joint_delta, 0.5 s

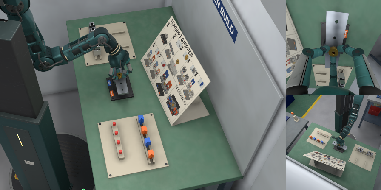R joints 61 2 110 -18 -76 -153, 227 -338 95, 0 -1 -100, -1 100 -1, 23, tips 0 -20 152, 18 10 152, -17 10 152. Torso joints 820. Base. Camera -945 -680 1548, 59 11 -80, 22 -97 2

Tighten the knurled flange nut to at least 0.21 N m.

R491505493470484547484t500525485i470483479m530483478 B500500500
